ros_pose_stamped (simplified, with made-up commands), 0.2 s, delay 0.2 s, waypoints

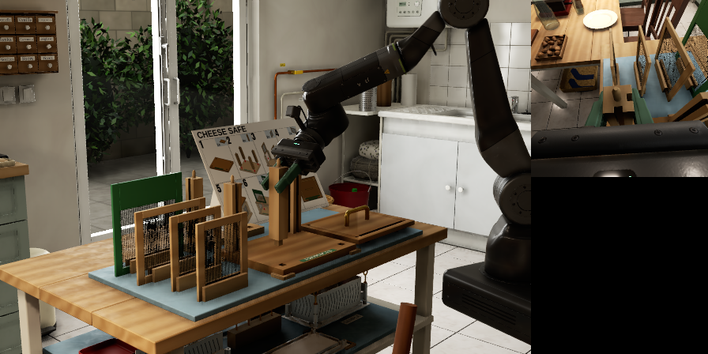R 308 490 209, -22 79 -57, 96 28 1, 30. Base. Camera -988 1237 535, 85 -48 -20, -49 -87 0
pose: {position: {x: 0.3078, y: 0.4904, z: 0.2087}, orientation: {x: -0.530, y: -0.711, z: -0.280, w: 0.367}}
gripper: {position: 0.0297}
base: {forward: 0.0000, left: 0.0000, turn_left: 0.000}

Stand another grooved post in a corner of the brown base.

pose: {position: {x: 0.2860, y: 0.4931, z: 0.1862}, orientation: {x: -0.529, y: -0.711, z: -0.276, w: 0.371}}
gripper: {position: 0.0004}
base: {forward: -0.0001, left: 0.0000, turn_left: 0.000}
